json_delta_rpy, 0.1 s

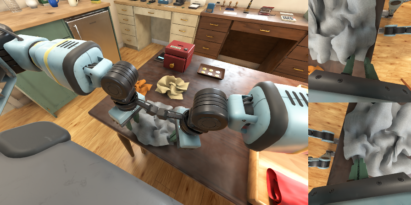R 403 39 22, 0 25 -97, 90 42 10, 2. L 385 198 37, 0 0 -100, -98 20 0, 28. Base. Head 25 50. Camera 220 32 423, 58 27 -77, 42 -91 0

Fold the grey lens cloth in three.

{"left": {"position": {"x": 0.1, "y": -1.0, "z": -5.3}}}
